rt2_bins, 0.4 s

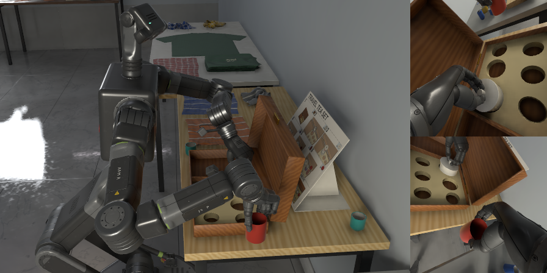R 363 -411 143, 0 0 -100, 64 77 0, 48, tips 15 14 125, 25 76 125, 6 78 125, -10 43 56, -22 42 51. L 360 -84 81, 0 0 -100, -64 77 0, 10, tips 14 -33 125, 23 -58 125, 7 -57 125, -10 -43 56, -22 -42 51. Base. Camera 169 -1334 870, 6 89 -45, 100 -7 -1

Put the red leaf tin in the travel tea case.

0 128 128 128 128 128 128 166 128 128 128 128 128 128 128 128 128 128 128 128 128 128 128 128 128 128 128 128 128 186 128 138 129 128 119 129 128 116 129 128 130 131 128 129 130 128 128 128
